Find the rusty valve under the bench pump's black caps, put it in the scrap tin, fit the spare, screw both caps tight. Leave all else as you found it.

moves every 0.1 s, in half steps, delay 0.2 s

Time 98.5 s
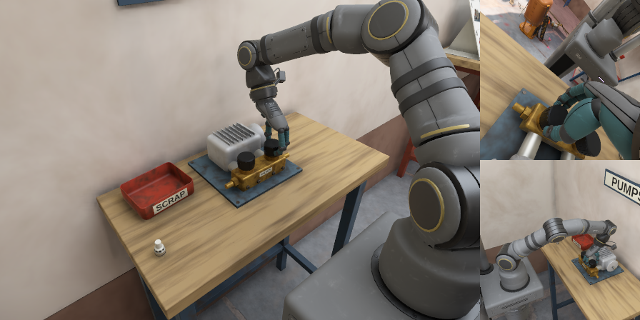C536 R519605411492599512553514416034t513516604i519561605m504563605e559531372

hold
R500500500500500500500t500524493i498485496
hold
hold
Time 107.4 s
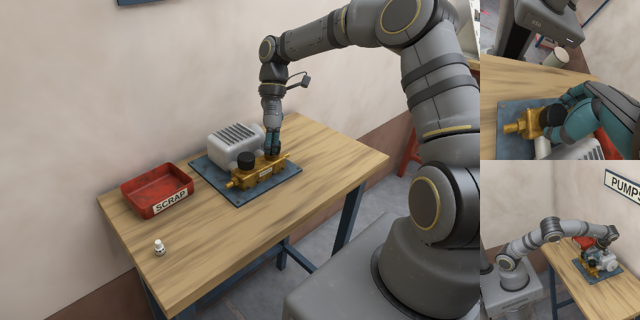C536 R519605410500599515492515401035t512516604i518563605m504563605e563527371

R502498501501406498500
R500498500500450500500
R500498500500484500500
hold
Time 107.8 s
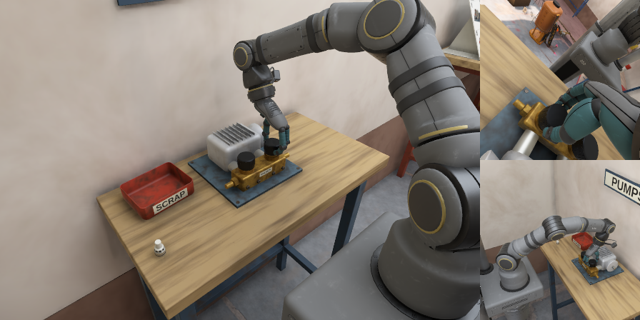C536 R519605410492599512559514420036t512515604i518563605m503563605e557530371

hold
hold
R500500500500504500500t500507499i500495499m500497499
R500500500500510500500t500502500i500498500m500499500
R500500500500522500500t500499500i500501500m500501500
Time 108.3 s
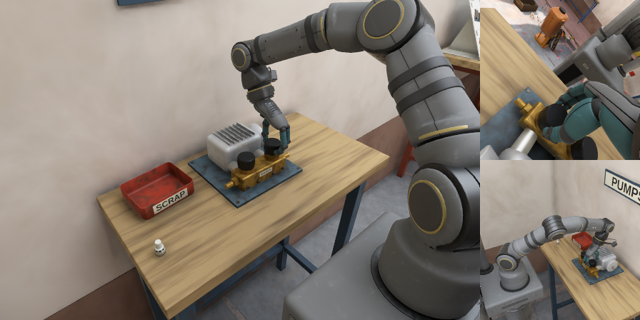C536 R519604410491599511561514422036t512515604i518563605m503563605e557529371

R500498500500536500500t500499500m500502500
R500500500500572500500t500498500i500502500m500502500
R500500500500608500500t500498500i500503500m500503500
R499500502499634502500t501497500m500503500
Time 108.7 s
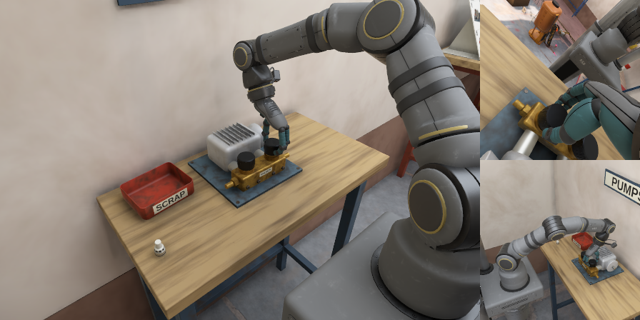C536 R519605410493599512553514416039t512513605i518564605m503564605e557530371

R497498501499642502500
R497498501499644502500t501499500
R497498501500644500500
R499498502499646502500
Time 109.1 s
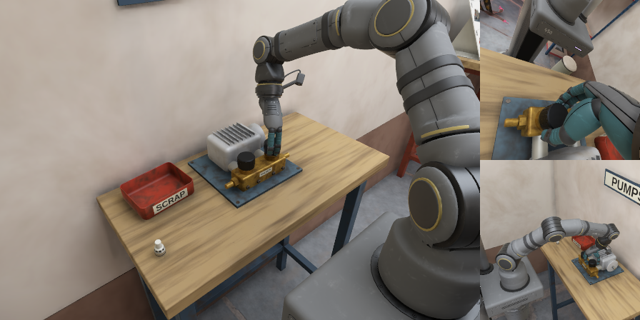C536 R519605410502599514486514402044t512511605i518567605m503567605e562528371

R499498502499644502500
R501498503499644502500
R501500503499644502500
R502500504500644500500
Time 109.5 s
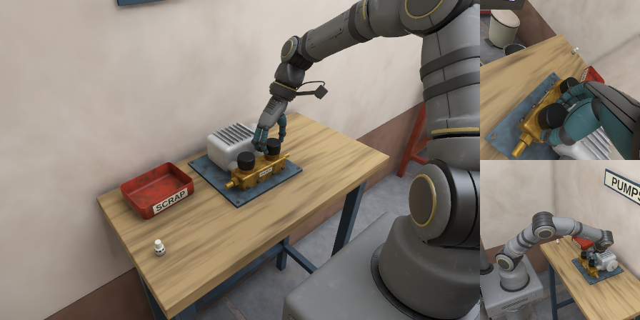C536 R519604410512599508416514447045t513511605i518567605m503567605e569519363

R501500503500642500500
R501498503500630500500
R501498503499618502500
R501500503500606500500
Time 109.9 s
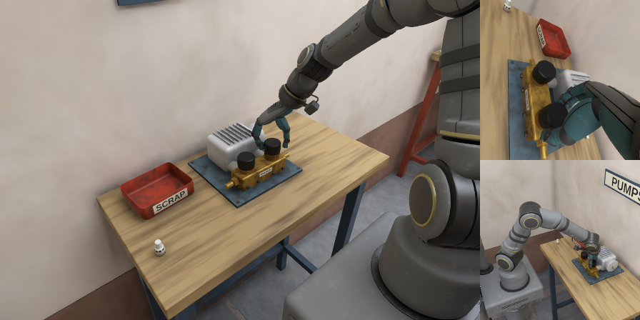C536 R519605410514599496405514529045t513511605i518568605m503568605e567510350

R501500503500600500500i499500500
R499500502502596501500
R499498502502596501500
R501498503502602501500
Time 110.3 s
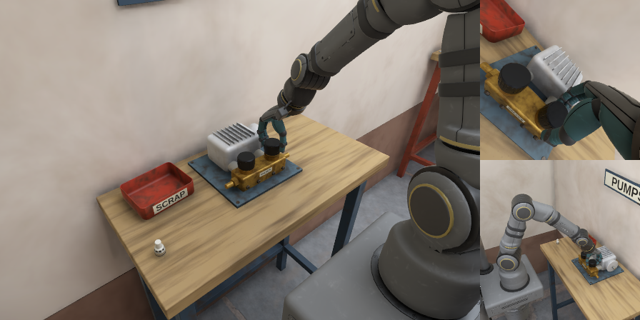C536 R519605410508599488444515581045t513511605i518568605m503568605e560506341

R502498504500610500500
R502498504500622500500
R502498504501634498500
R502498501501642498500
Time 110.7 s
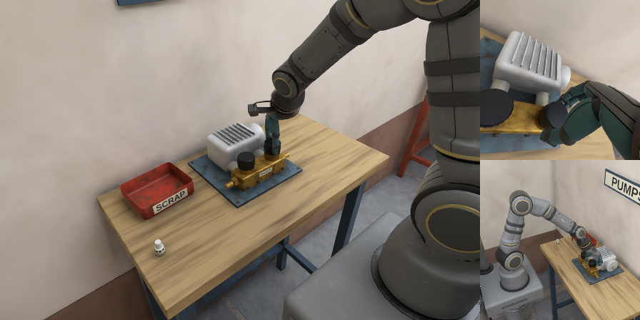C536 R519605410499599486499514599045t513510605i517568605m503568605e550506335

R503500499501646498500
R501500498500646500500
R501502498500644500500
R499502497497644501500
